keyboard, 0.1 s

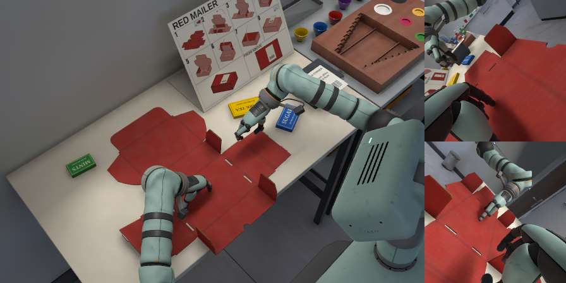R 88 1044 795, -16 98 -7, -82 -17 -54, 25, tips 13 13 90, 13 65 91, 5 37 63. L -53 1104 631, 1 100 2, -74 2 -67, 55, tips 16 8 102, 13 -81 105, 5 -37 62. Base. Camera 1116, -1 80 60, 100 1 0

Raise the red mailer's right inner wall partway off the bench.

R> d15 f12 w6 q1 L> x15 thumb -1 0 1
